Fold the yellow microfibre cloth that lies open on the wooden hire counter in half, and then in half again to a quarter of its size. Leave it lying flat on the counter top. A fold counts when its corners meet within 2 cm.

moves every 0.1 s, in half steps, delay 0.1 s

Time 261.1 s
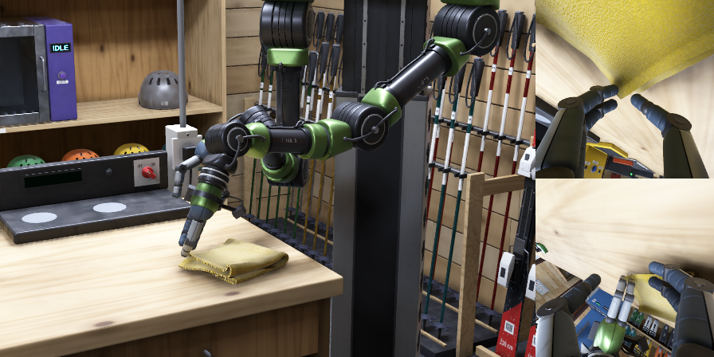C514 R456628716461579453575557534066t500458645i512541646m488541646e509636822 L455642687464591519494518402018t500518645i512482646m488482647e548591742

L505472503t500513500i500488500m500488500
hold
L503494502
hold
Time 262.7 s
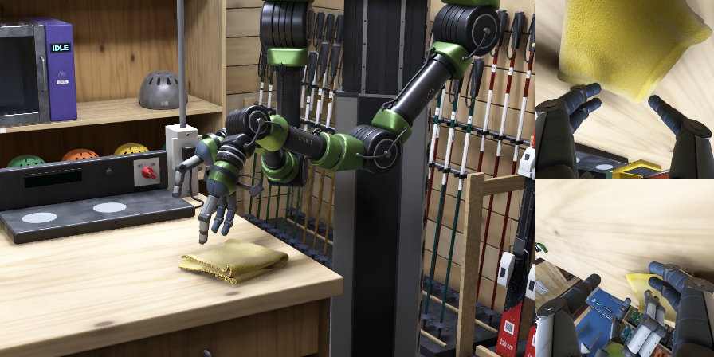C514 R456628717461579453575557534066t500458645i512541646m488541646e509636822 L470637692480598499460491409065t500542645i512460646m488459647e557606751

L553520518465538484500
L533532512478524490500
L517536507
L508526503
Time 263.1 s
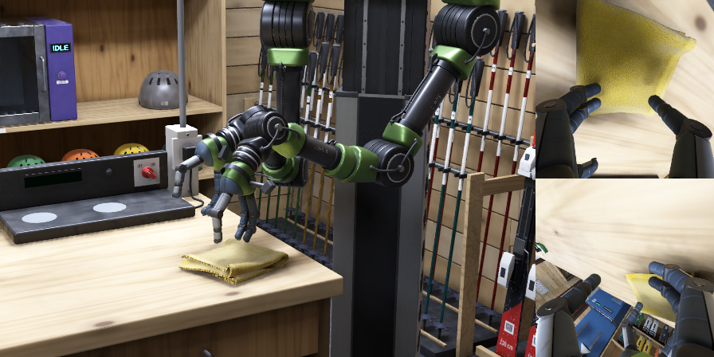C514 R456628717461579453575557534066t500458645i512541646m488541646e509636822 L478640694486598483441478422065t500542645i512460646m488459647e566617758

L505516503
L505504503
L506500506
L509498508
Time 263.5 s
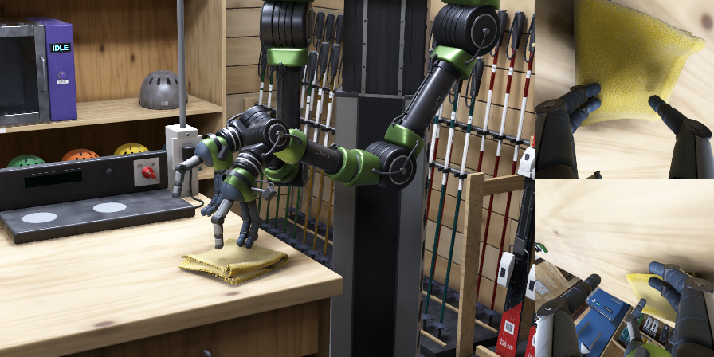C514 R456628716461579453575557534066t500458645i512541646m488541646e509636822 L478643694487597482440478423065t500542645i512460646m488459647e567618760

L509498511
L511498512
L511498512
hold
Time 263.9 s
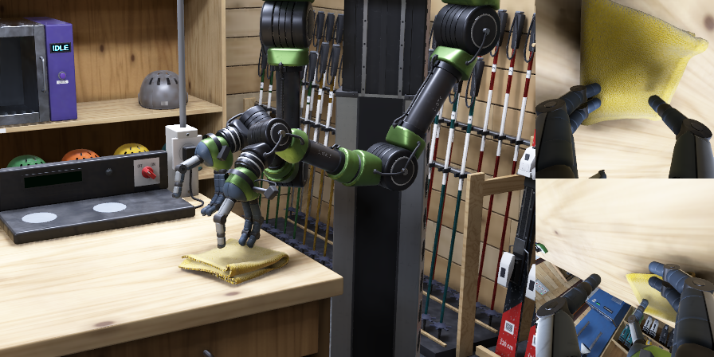C514 R456628716461579453575557534066t500458645i512541646m488541646e509636822 L479643695486597482440477423065t500542645i512460646m488459647e568619760

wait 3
L503500502
L503502502
L505502503
L506500506
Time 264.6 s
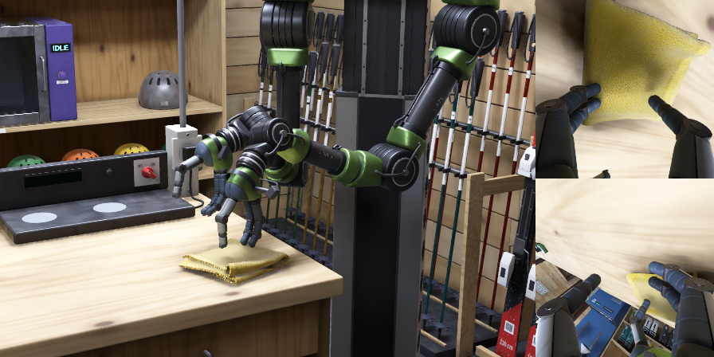C514 R456628716461579453575557534066t500458645i512541646m488541646e509636822 L480643696487597482440478423065t500542645i512460646m488459647e569620761

L507500507
L507500507
L509500508
L509500508
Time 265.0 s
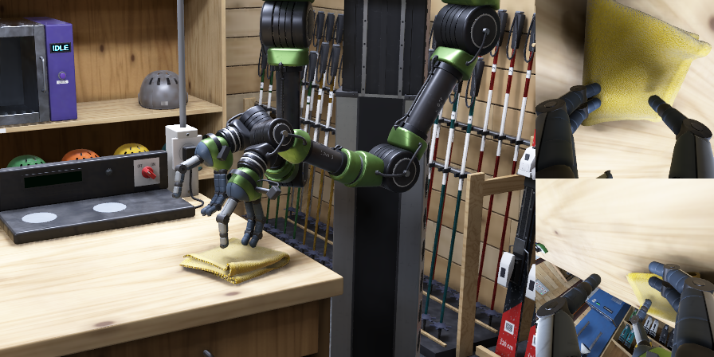C514 R456628716461579453575557534066t500458645i512541646m488541646e509636822 L481643697486597482440477423065t500542645i512460646m488459647e570620761

Li500499500
L504498505
hold
hold
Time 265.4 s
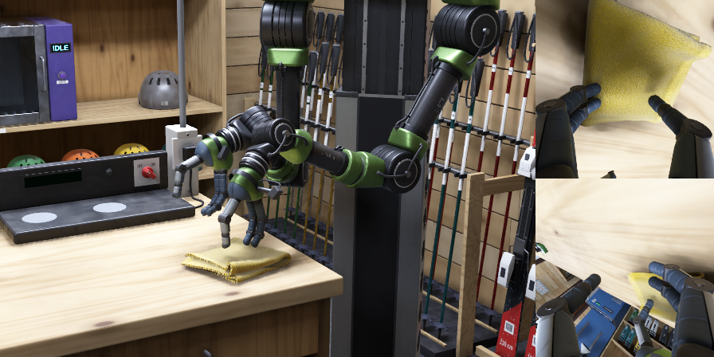C514 R456628716461579453575557534066t500458645i512541646m488541646e509636822 L481643698487597482440478423065t500542645i512460646m488459647e570621762

hold
R489498483511488476500 L502484501i500498501
R476496464522474452500 L502472501502500501500
R463492447532464435500 L496464499503500507500
R461492443535458427500 L486468496504502512500i500501500
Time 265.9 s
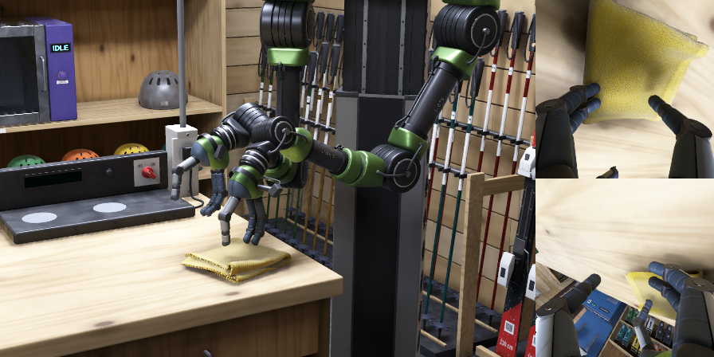C514 R455628715471585455578548540066t500458645i512541646m488541646e508636815 L481642698486597482440478423066t500542645i512458647m488459647e570621762

R465494441536456425500 L477478494507504519500
R472498441534454424500 L472484496509504523500
R485510437534456424500 L471490497510504524500
R497522433534456424500 L473494497509504523500
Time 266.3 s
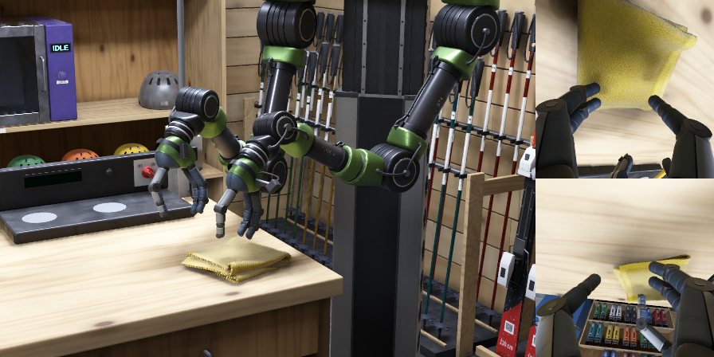C514 R450629705517594471577505563066t500458645i512541646m488541646e491630790 L478638697478597486441475423066t500542645i512459647m488459647e570620760

R509536429535458427500 L475498498507504522500
R517544427533462429500 L478502497508502520500
R522552438528468440500 L482510498506502516500
R522558452522474452500 L487518498506502513500
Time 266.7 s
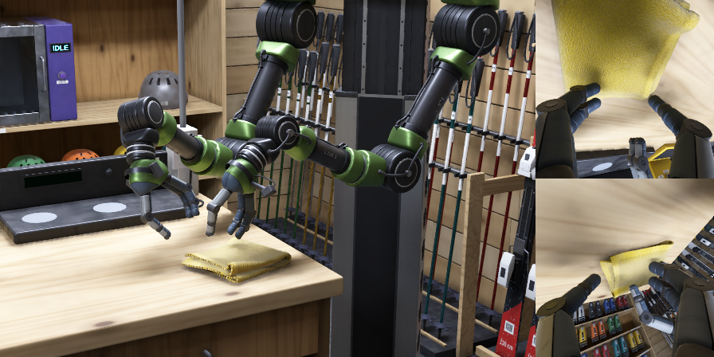C514 R450633694558581498554464576066t500458645i512541646m488541646e475617772 L473637697467594491443472423066t500542645i512459647m488459647e570620759

R521554473514484468500 L493524500
R519548489 L499528502
R514534500 L501524503501500503500
R511524505 L502516504
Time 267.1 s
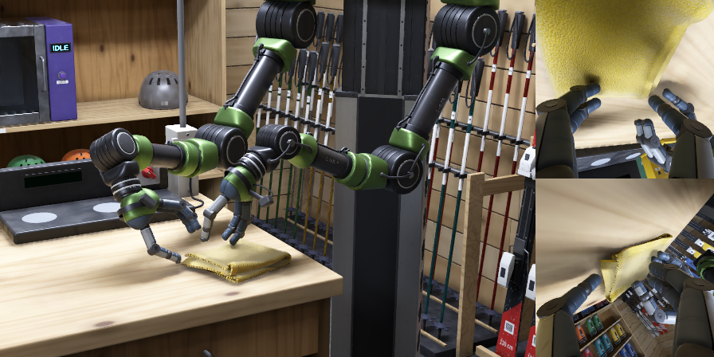C514 R453642688575565513534446577066t500458645i512541646m488541646e469608764 L471641696462592494444471423066t500542645i512459647m488459647e571620759

R507514504 L503510502
hold
hold
Li500500499
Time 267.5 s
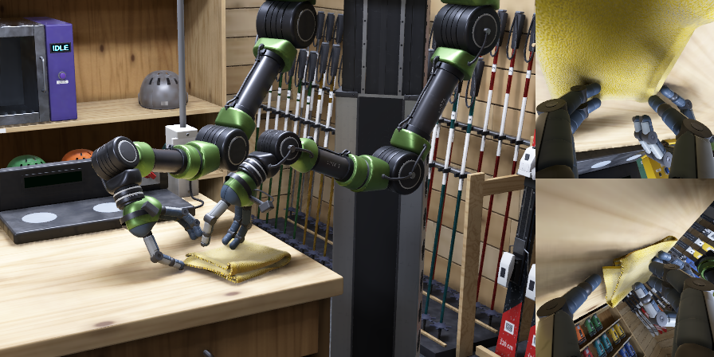C514 R454645688575565513534446577065t500458645i512541646m488541646e469609764 L471643697461592494444471422066t500542645i512459647m488459647e572621759

Rt500499501
hold
Li500499500
hold
L513484506501500496500
Rt500498500 L524466514502498487500
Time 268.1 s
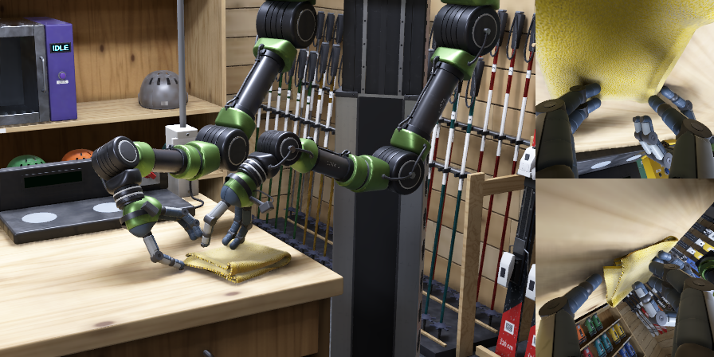C514 R454645688575565512534446577065t500459646i512541646m488541646e469609764 L471643696461592494444471422065t500542645i512459646m488459647e572621759

L532466536503498463500i500499501
Rt500497500 L532478560507494440500
L533494587508494426500
L533504606508492426500
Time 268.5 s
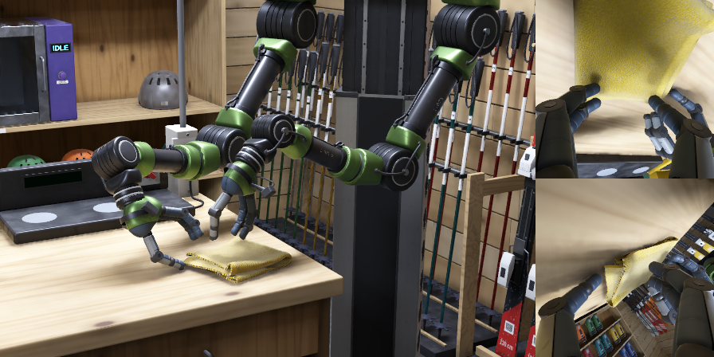C514 R454645688575565512534446577065t500459645i512541646m488541646e469609765 L476640702481598495441485421066t500542645i512458647m488459647e569619760

L533510609506494444500
L530514602
R505500503t500496500 L525526574503498485500
R508500506 L517538547
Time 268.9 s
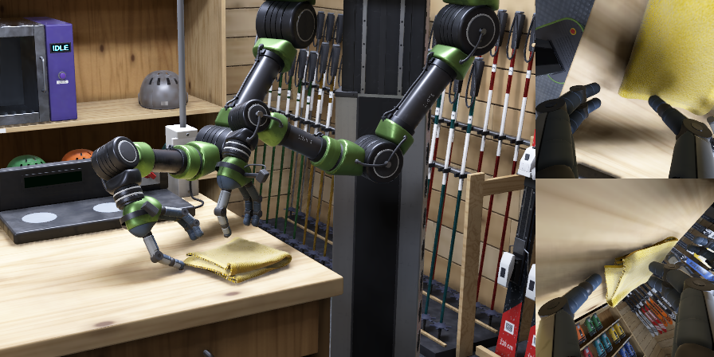C514 R454645688575565512534446577065t500459645i512541646m488541646e470609764 L481642719510599498441504419066t500542645i512458647m488459647e561615764

R509500508 L507542522
R509502508 L504538508
R511502509 L503526502
R511502512t500499501 L502512501
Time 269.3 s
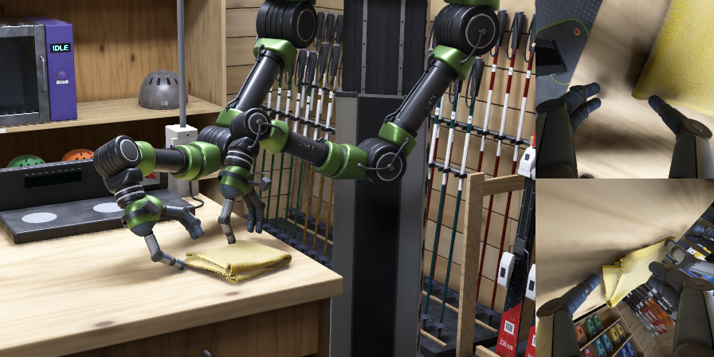C514 R455645689575565512534446577067t500457645i512541646m488541646e470610765 L483648723512599498442505419066t500542645i512458647m488459647e563618767

R513500513
R513496513
R512494511
R512490511
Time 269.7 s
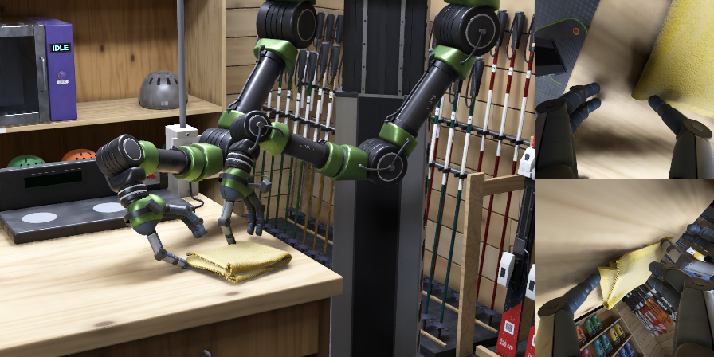C514 R456644691575565512534446577067t500456646i512541646m488541646e471611766 L483649722511599498442505419066t500542645i512458647m488459647e564618768

R511488509t500501500
R509486511
R509488511t500502499
R509490511 Lt500501501
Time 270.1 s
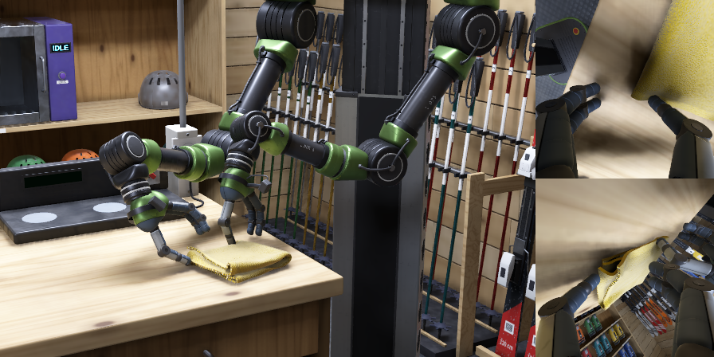C514 R458643692575565513534446577067t500457646i512541646m488541646e472612767 L483649722511599498442505419066t500542645i512458647m488459647e564618768

R509492508
hold
hold
hold
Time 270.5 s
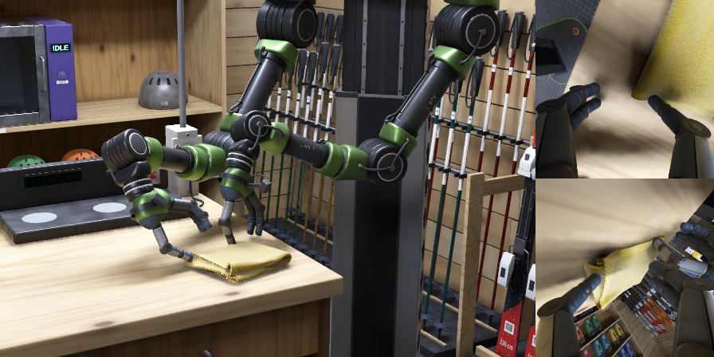C514 R459642693575565513534446577066t500458645i512541646m488541646e473613768 L483649722511599498442505419066t500542646i512458647m488459647e564618768

hold
Lt500501500
R500498500 L502492501
R494496494 L502468497502502501500
R488494485 L501448481499502509500
R484496477 L495442446498504525500
R485502476 L490454414495504543500
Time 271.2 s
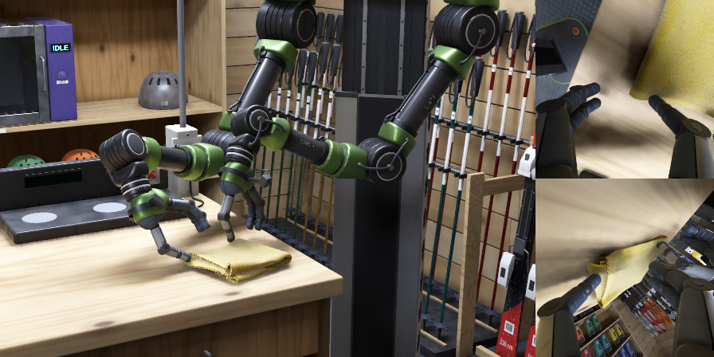C514 R457642692575565513534446577066t500458645i512541646m488541646e472612767 L482644721509600498441504419066t500542646i512458647m488459647e563618767

R490514479 L479470387494504556500
R494518484 L470482383492504562500
R498518492 L461494397493506560500
R500512500 L459506422493504550500
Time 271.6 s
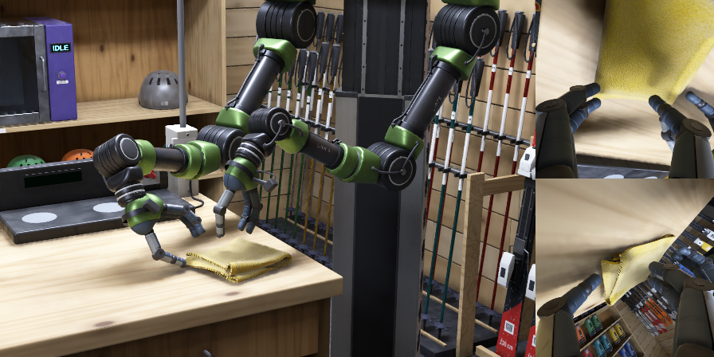C514 R455644688575565513534445577066t500458645i512541646m488541646e470609764 L477639704480598496441485421067t500543646i512458647m488459647e568619761

R506506506 L465522455495504535500
R509502511 L476528482496502521500
R512502515 L489524498
R513502513 L496512502
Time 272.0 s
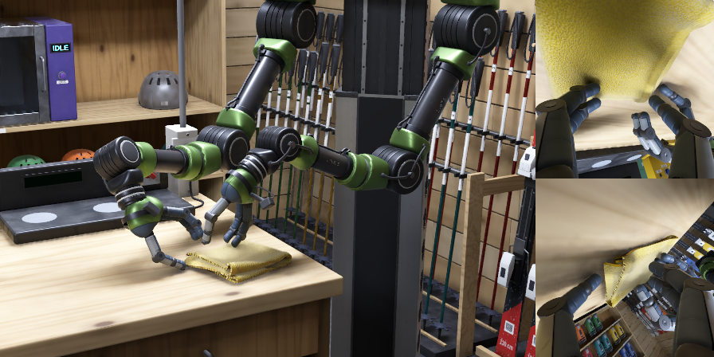C514 R455645688575565512534446577065t500458645i512541646m488541646e470609765 L471642696462592494443472423067t500543646i512458647m488459647e572620759

R513502513 Li500501500
R511502512t500499501
R511502512
R511502512 L502502501504500498500
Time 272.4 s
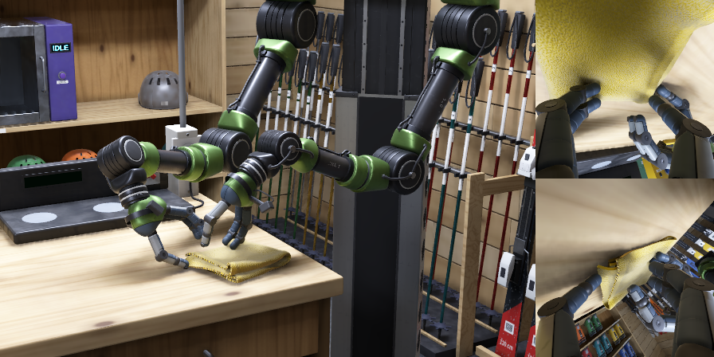C514 R457645690575565512534446577065t500459645i512541646m488541646e471611766 L471643696461592494444471423066t500543646i512459647m488459647e572621759

R511502509 L500506500514500490500
Rt500498500 L499508497523500484500
L498510496531498480500
L498510496531498480500i500499500
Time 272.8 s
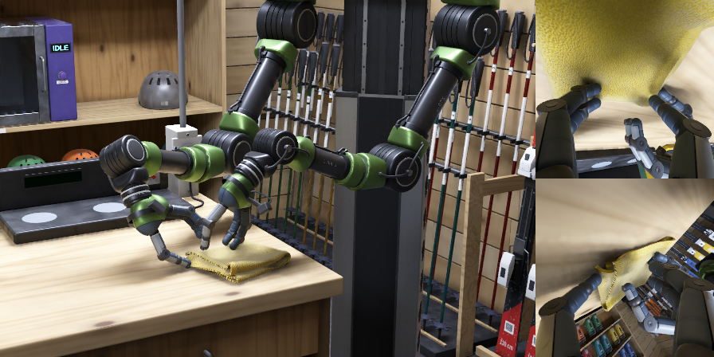C514 R457645691575566512534447577065t500459646i512541646m488541646e472612767 L471644696466594501442480421066t500543646i512460647m488459647e570619757

L501508496528500480500
L501506498523500484500
Rt500497500 L501506498519500486500
L501502498518500488500i500497500
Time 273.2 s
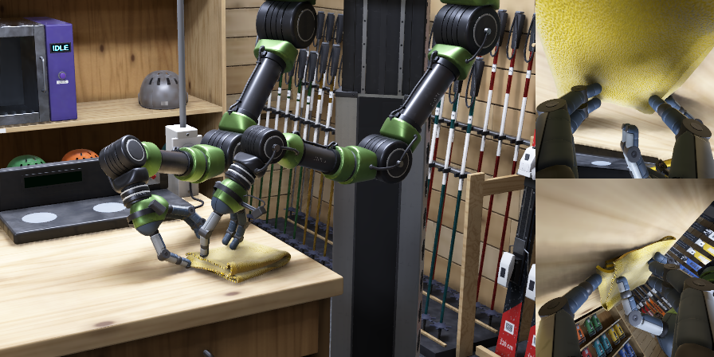C514 R457645691575565512534446577065t500459645i512541646m488541646e472612767 L470646696477596515441498419065t500543646i512461647m488459647e563612751

L501498498519500486500t500499500
L499494497523500484500
L499490497526500483500
Rt500497500 L499490497523500484500
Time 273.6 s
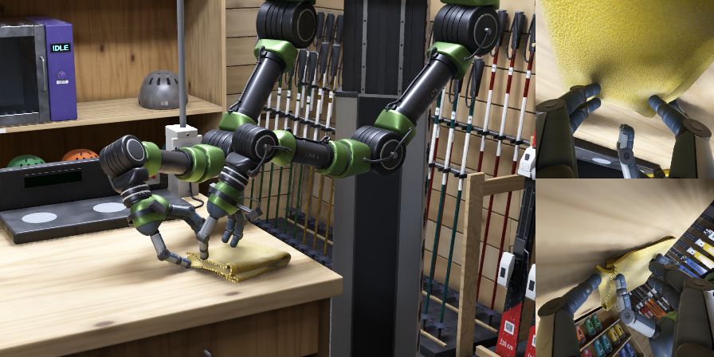C514 R458645691575565512534446577065t500458645i512541646m488541646e472612767 L470646696485595526442512420066t500543646i512459647m488459647e559606747

L501492498517500489500t500499499i500501500
Li500501500
Rt500496501
hold
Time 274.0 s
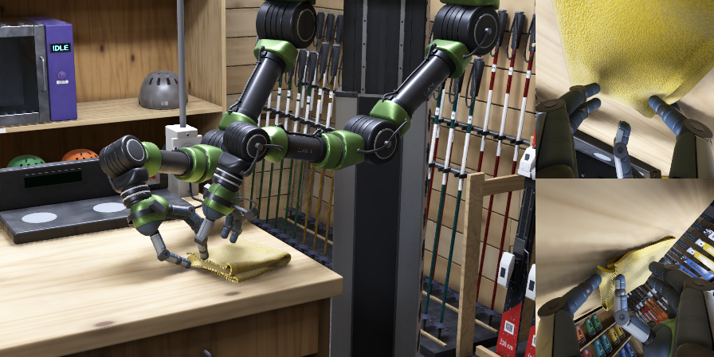C514 R458645691575565512534446577065t500459645i512541646m488541646e472612767 L470645695490594534443522421066t500542645i512459647m488459647e555599742

hold
R501502498
R498502492 Lt500500501
R497502486t500496500 L502502501
R495500482t500495500
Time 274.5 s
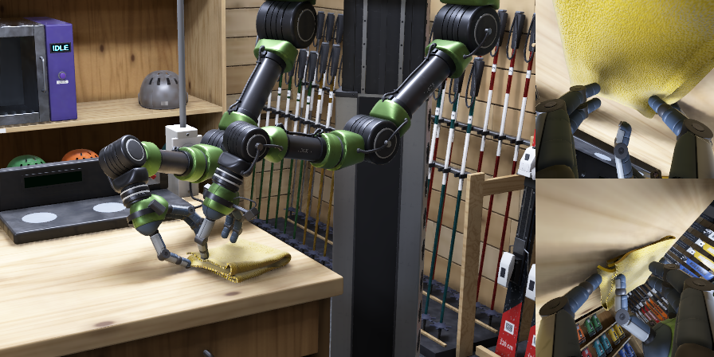C514 R457645691575565512534446577065t500459646i512541646m488541646e472612767 L470645695490594534443523421066t500542645i512459647m488459647e555599742

R496500481t500494500 L502504501
R499500480
L503502502
hold
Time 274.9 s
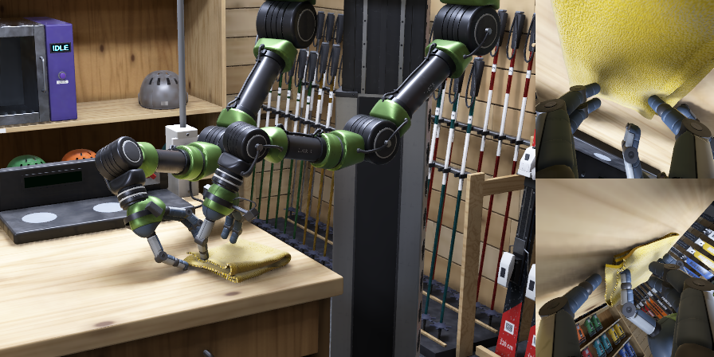C514 R456645687575565513534446577065t500459646i512541646m488541646e470609764 L470645695490594534443522421065t500542646i512459647m488459647e555598742

Rt500494500
hold
hold
R498498499 L513480502495500497500t500501500
R494496498 L525462509488502492500
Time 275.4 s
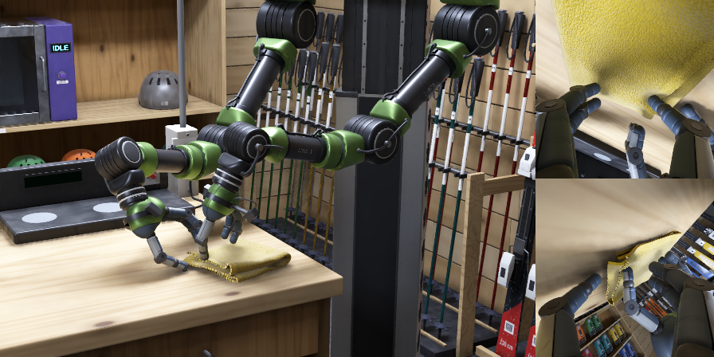C514 R456645687575565513534446577066t500458646i512541646m488541646e470609763 L470645695490594534443522421066t500542646i512459647m488459647e555599742

R493492500 L541462539467506481500
R497492501 L551474575451508469500
R508494496 L555490609446508466500
R521496490t500498499 L550498627452506471500
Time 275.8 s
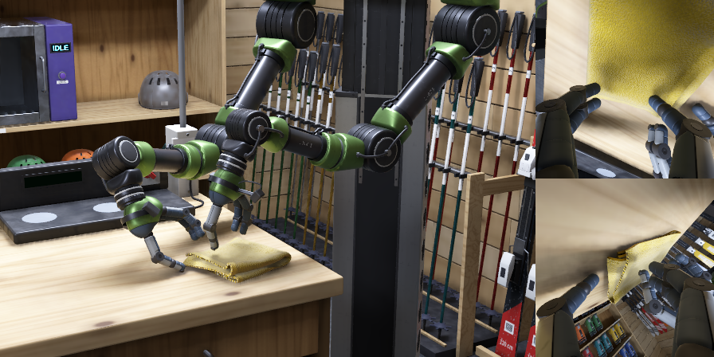C514 R455644686575565513534446577069t500454646i512541646m488541646e469608763 L476641701501599517442514420066t500542646i512459647m488459647e556605749

R535498480t500502499 L539506622467504481500
R546502475t500504500 L527514607
R547504473t500504500 L518528574
R542506480 L509538544
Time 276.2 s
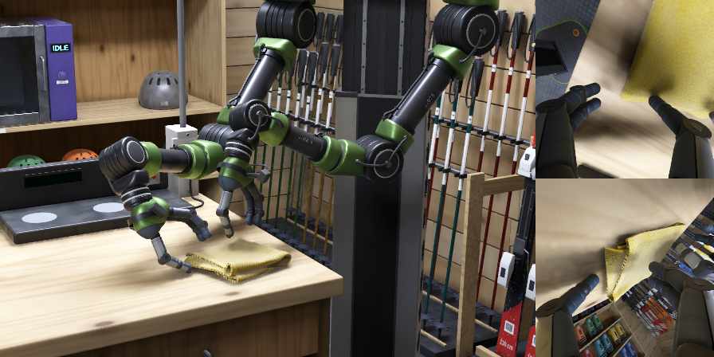C514 R460644683575565513534446577068t500456645i512541646m488541646e471607761 L482642719511599498441505419066t500542646i512459647m488459647e561616764

R530506491 L504542522
R522504500 L503536509
R514502507 L501522506
R512502511
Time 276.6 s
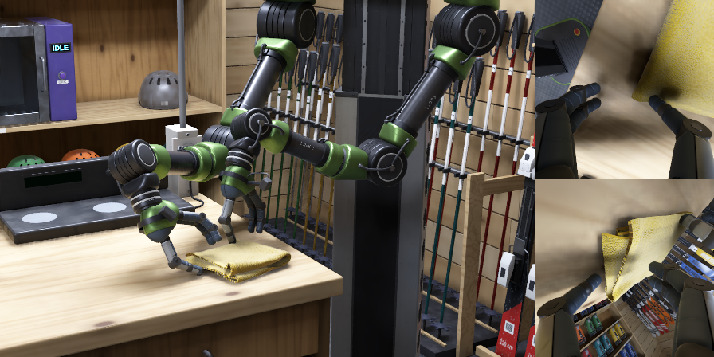C514 R464645681575565513534446577065t500459645i512541646m488541646e474608761 L483648723511599498441505419066t500543646i512459647m488459647e564618768

R512500511t500499501 L502504501t500499500
R511500512
R511498512
R512496515
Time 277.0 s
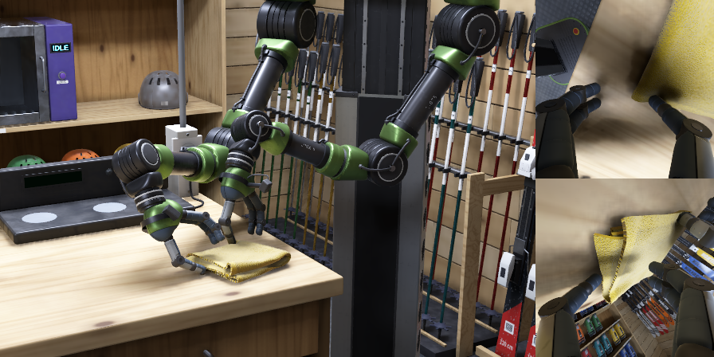C514 R466645682575565512534446577065t500458646i512541646m488541646e475610762 L483649723511599498442505419066t500542645i512459647m488459647e564619768

R511492517
R511488517t500499500
R507486514
R508486513
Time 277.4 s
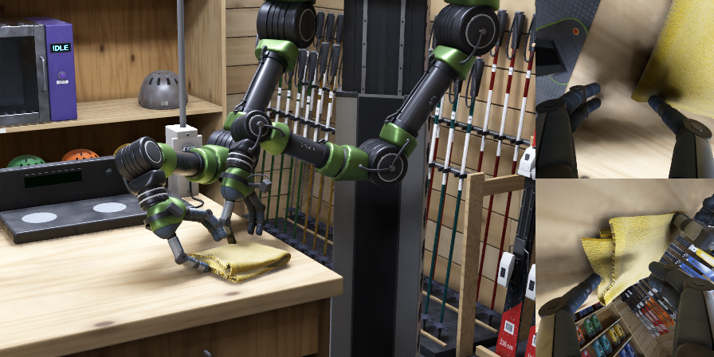C514 R467644684575565513534446577066t500458646i512541646m488541646e476612764 L483649723511599498442505419066t500542645i512459647m488459647e564619768

R508488513
R508490513
hold
hold
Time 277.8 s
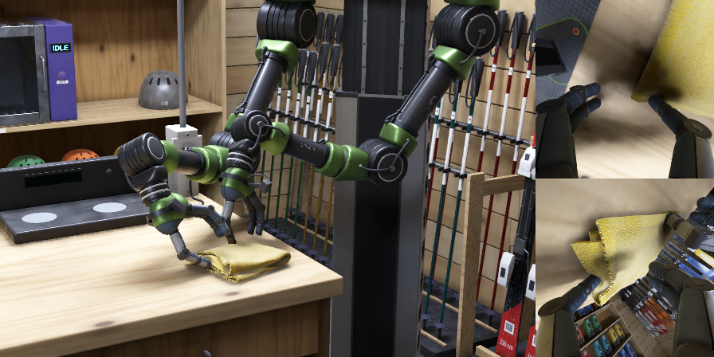C514 R468642686575565513534446577067t500457646i512541646m488541646e477613765 L483649723511599498442505419066t500542645i512459647m488459647e564619768

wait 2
R499498494
R494500487
R488500482
R481498482
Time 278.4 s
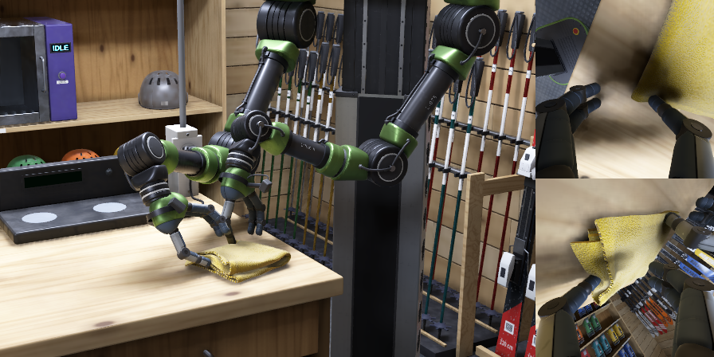C514 R468642686575565513534446577067t500457646i512541646m488541646e476613765 L483649723511599498442505419066t500542645i512459647m488459647e564619768

R471494493
R461488508
R451488534
R445490557
